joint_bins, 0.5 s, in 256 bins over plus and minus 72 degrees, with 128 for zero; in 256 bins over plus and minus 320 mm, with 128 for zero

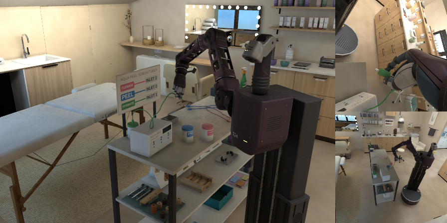R joints 13 144 -86 92 10 78 16, 125 -527 1221, 23 -17 -96, 33 94 -9, 5, tips 13 30 104, 20 51 105, 1 43 105, -8 36 47, -18 35 42. Torso joints 793. Base. Camera 819 844 1713, -39 -85 -35, -91 42 0

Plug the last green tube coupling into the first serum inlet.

123 115 146 140 97 124 100 0 128 128 128 128 128 128 128 128 128 128 128 128 128 128 128 128 128 128 128
